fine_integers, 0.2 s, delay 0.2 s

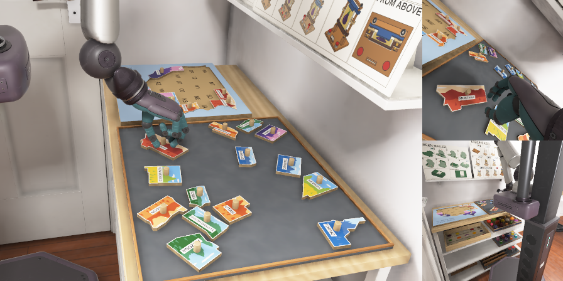R 408 -127 55, 6 -1 -100, 99 -12 6, 20, tips 15 29 124, 24 64 125, 6 65 125, -10 40 66, -22 39 60. Base. Camera 165 -879 511, 37 79 -49, 92 -39 6
40763,-12714,5536,23128,20594,587,2006,1480,2935,12423,2383,6427,12536,641,6456,12500,-980,4041,6576,-2162,3861,5966,0,0,0

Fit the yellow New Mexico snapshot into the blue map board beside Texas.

39173,-18193,5150,22960,20823,568,1982,1479,2869,12419,2361,6479,12540,637,6500,12544,-985,4046,6563,-2140,3864,5971,-11,-12,0
